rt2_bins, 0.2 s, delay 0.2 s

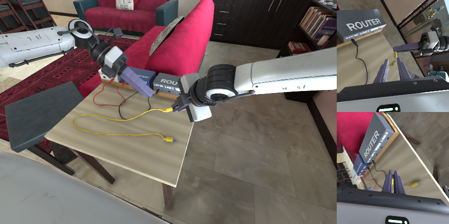R 491 134 101, 35 47 -81, -60 -55 -58, 7. L 472 237 157, 4 -74 -67, -38 -63 68, 30. Base. Camera 143 29 483, 62 24 -75, 37 -93 0

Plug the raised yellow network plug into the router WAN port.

0 130 129 129 131 120 133 255 129 119 120 126 127 126 196 128 128 128
